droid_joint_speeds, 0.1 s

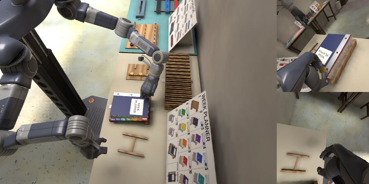R joints 73 74 -80 94 73 -102 128, 444 -365 186, 20 54 -82, -28 -77 -57, 29, tips 14 25 124, 23 68 126, 7 69 125, -10 40 66, -22 39 59. L joints 8 66 -68 42 94 -79 -81, 553 -8 105, 0 0 -100, 28 96 0, 8, tips 18 -30 107, 18 -62 108, 6 -45 63, -10 -43 56, -22 -42 51. Torso joints 629. Base. Camera 694 -528 956, -19 52 -84, 96 28 -5

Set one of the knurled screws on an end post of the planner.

[0.00, 0.00, 0.00, 0.00, 0.00, 0.00, 0.00, 0.70, 0.000, 0.000, 0.000, 0.000, 0.000, 0.000, 0.000, 0.000, 0.000, 0.000, 0.000, 0.000, 0.000, 0.000, 0.000, 0.00, -0.07, -0.01, 0.03, -0.04, 0.06, 0.00, 1.00, 0.000, 0.000, 0.000, 0.000, 0.000, 0.000, 0.000, 0.000, 0.000, 0.000, 0.000, 0.000, 0.000, 0.000, 0.000, 0.000, 0.000, 0.000, 0.00]
